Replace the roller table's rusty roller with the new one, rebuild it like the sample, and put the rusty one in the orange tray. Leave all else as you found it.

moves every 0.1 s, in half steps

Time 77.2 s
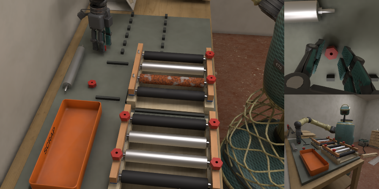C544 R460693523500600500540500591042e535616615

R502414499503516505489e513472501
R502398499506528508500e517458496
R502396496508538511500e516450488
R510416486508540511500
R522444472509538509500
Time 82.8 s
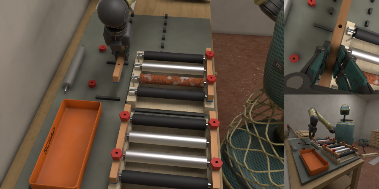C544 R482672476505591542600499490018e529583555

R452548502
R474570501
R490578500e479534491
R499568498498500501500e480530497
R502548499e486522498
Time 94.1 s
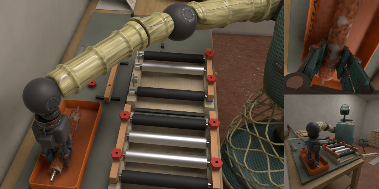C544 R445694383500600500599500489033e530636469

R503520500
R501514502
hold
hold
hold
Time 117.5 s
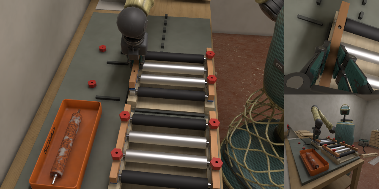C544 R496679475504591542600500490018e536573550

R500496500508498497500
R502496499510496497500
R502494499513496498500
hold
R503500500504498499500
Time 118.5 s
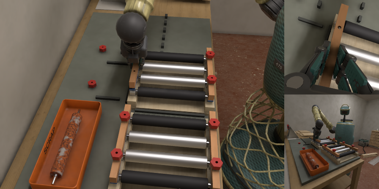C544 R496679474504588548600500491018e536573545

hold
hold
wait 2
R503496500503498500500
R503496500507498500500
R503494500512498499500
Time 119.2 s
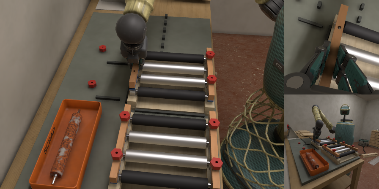C544 R496679474504586550600500492018e537572544

R504494502514500500500
R504494502512500499500
hold
R502502503503498498500
R501498502500500500500
R502498503502500499500
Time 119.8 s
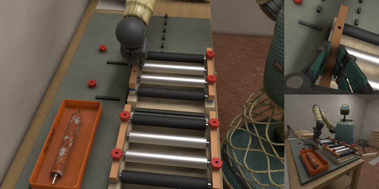C544 R496679474505584554600500491018e537572540

hold
hold
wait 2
R502498503503498500500
R502498503504498499500
R502496503506498498500
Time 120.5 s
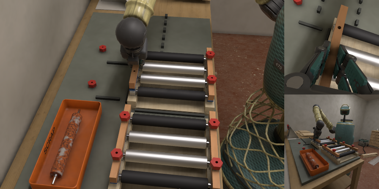C544 R496678474505583555600500491018e537572539

hold
R502498503504498499500
hold
R503500505
R503502505
R503504505
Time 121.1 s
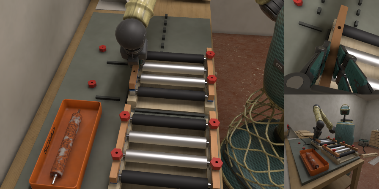C544 R496678474505582557600500491018e537572538

R502506503
R502508503
R502510503
R500498500500500500500
R501498502502500499500
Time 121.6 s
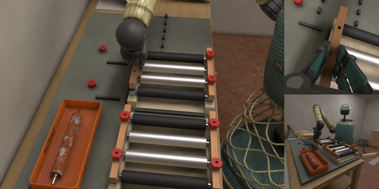C544 R496679474504582557600500492018e537572538

hold
hold
hold
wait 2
R504498502503498500500
R504496502504498499500
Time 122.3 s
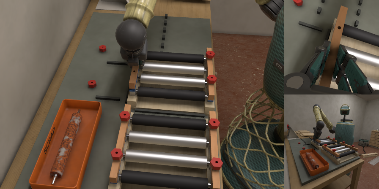C544 R496679474504582557600501492018e537572537

hold
R504494502
R504496502506498498500
hold
R503500500
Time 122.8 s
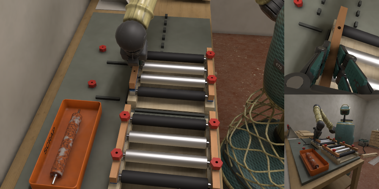C544 R496678474505581559600500492018e537572536

R501502502
R501504502502498499500
R502506503
R502510503
R501498502
hold
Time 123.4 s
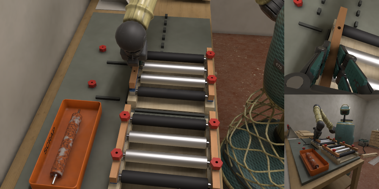C544 R496679474505581558600500492018e537572536

hold
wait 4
R503494500
R503494500504500499500
R503494500506500498500
hold
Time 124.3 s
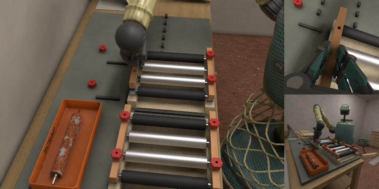C544 R496678474505580560600500492018e538572535

hold
R501498502
R501500502
R501502502
hold
R501506502
R501510502
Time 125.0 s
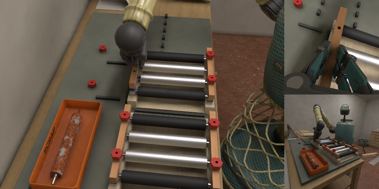C544 R496679474505580560600500491018e537572534

R500498500500500500500
hold
hold
R503498500
hold
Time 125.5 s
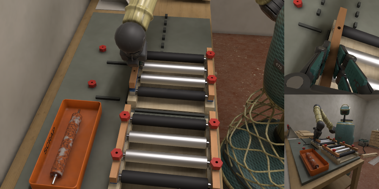C544 R496679474505580560600500491018e538572534

R501498502502500499500
R501498502502498499500
R501496502504498499500
hold
R501496502504498499500
R501494502507498500500
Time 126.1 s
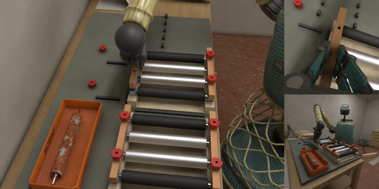C544 R496679474505579561600500492018e538572534

R501496502
R501498502
R501502502
hold
R501504502
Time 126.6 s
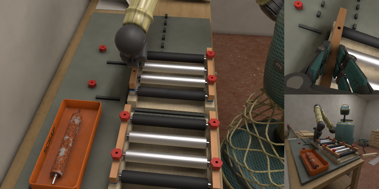C544 R496678474505578563600500492018e538571532

R501506502
R500498500500500500500
R501498502
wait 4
R501498502502498499500
hold
R501496502
hold
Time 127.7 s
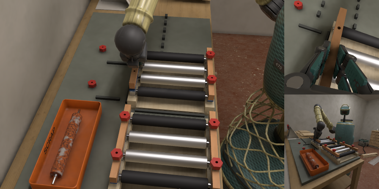C544 R496678474505578562600500492018e538571532

R500494500500500500500
R500496500
R500500500
R500504500
R500504500
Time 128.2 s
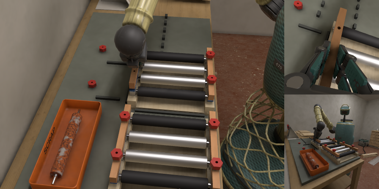C544 R496679474505578562600500492018e538571532

R500504500
R500506500
R500508500
R500498500
hold
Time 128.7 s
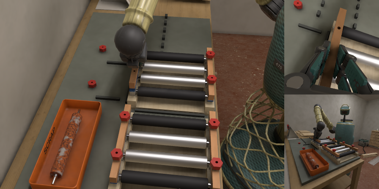C544 R496679474506578562600500491018e538571532

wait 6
R502496499503498500500
R502494499
hold
R502498499
R502502499502500499500
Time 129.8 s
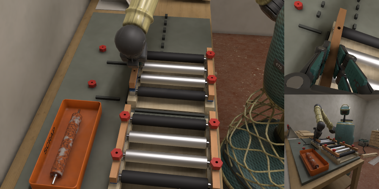C544 R496678474505578563600500492018e538571531

hold
R502504499
R503506500
R502508499
R500498500
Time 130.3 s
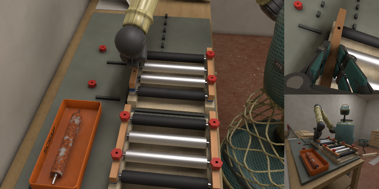C544 R496679474505577563600500491018e538571531

hold
hold
R502498499
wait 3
R502498499503498500500
R500496500
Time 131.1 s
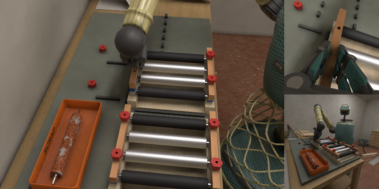C544 R496679474505577563600500492018e538571530

hold
R500494500
R500496500
R500498500
R500500500
R500502500
hold
R500506500
R500510500
R500498500500500500500
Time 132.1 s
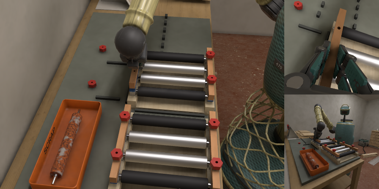C544 R496679474505577564600500492018e538571530

hold
hold
R500498500503498500500
hold
R500498500
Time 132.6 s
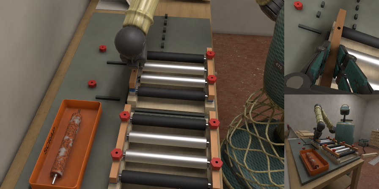C544 R496679474505577564600500492018e539571530

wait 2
R501496502503498500500
R501494502504498499500
hold
R503496500
R502498499500500500500
R503498500503500500500
R501498502
hold
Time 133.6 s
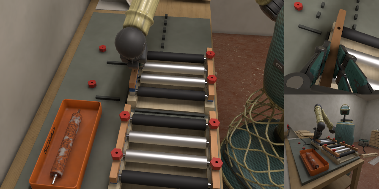C544 R496679474505576564600500492018e539571529

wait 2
R501498502502498499500
R501496502504498499500
R501496502506498498500
R503494500509498499500
hold
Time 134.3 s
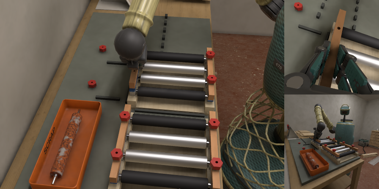C544 R496679474506575566600500492018e539571528

hold
R501498502
R501500502
R501502502
R501504502
R501506502
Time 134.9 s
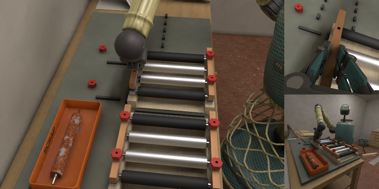C544 R496679474506574567600500492018e539571527

R500498500500500500500
hold
R501498502502498499500
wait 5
R503496500
R503496500500500500500
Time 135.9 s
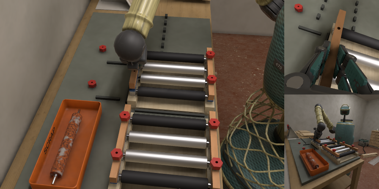C544 R496679474506574567600500492018e539571527

hold
hold
R502500499500498500500
R502502499
R503504500
